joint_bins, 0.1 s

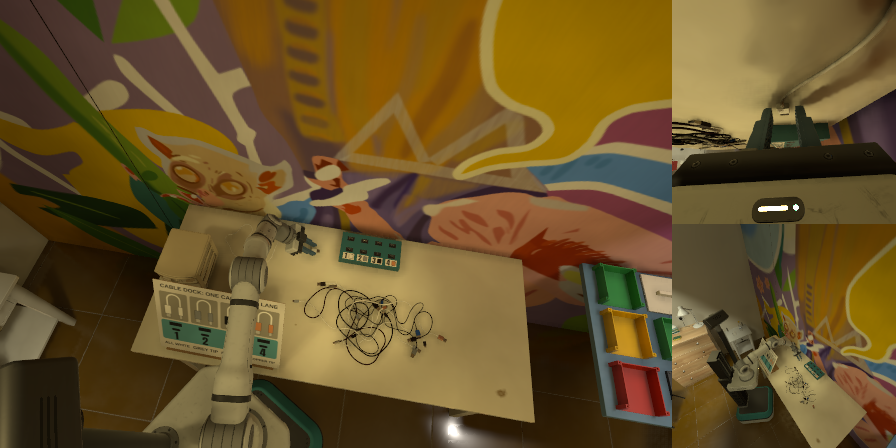R joints -36 74 61 -54 61 126, 702 265 758, 39 -59 -71, 83 55 0, 27. Torso joints 511. Base. Camera 173 -166 2194, 41 26 -87, 62 -78 6

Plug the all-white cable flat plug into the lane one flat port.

128 129 127 128 128 128 63 128 128 128 128
